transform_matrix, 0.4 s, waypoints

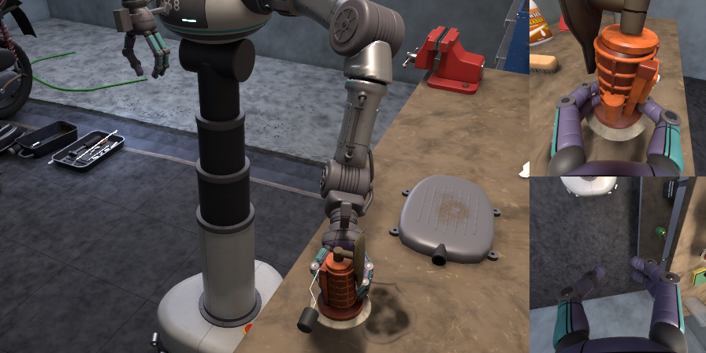R 300 66 257, 5 14 -99, 0 99 14, 26, tips 0 -19 96, 8 18 97, -8 18 97. L 436 458 81, 88 33 -33, 32 -94 -10, 27, tips 0 20 95, 8 -19 96, -8 -19 96. Camera 890 586 555, -74 -39 -55, -47 88 0
right matrix: -0.999 -0.003 0.053 0.300 0.004 0.990 0.138 0.066 -0.053 0.138 -0.989 0.257; gripper: 0.026; thumb: 0.000 -0.019 0.096; index: 0.008 0.018 0.097; middle: -0.008 0.018 0.097
left matrix: 0.344 0.317 0.884 0.436 0.015 -0.943 0.333 0.458 0.939 -0.102 -0.329 0.081; gripper: 0.027; thumb: 0.000 0.020 0.095; index: 0.008 -0.019 0.096; middle: -0.008 -0.019 0.096

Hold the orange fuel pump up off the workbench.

right matrix: -0.981 -0.001 0.192 0.361 0.085 0.893 0.442 0.138 -0.172 0.450 -0.876 0.242; thumb: 0.000 -0.019 0.097; index: 0.008 0.019 0.096; middle: -0.008 0.019 0.096
left matrix: 0.424 0.307 0.852 0.404 -0.324 -0.827 0.459 0.311 0.846 -0.471 -0.251 0.110; gripper: 0.013; thumb: 0.000 -0.016 0.070; index: 0.008 0.013 0.079; middle: -0.008 0.013 0.079
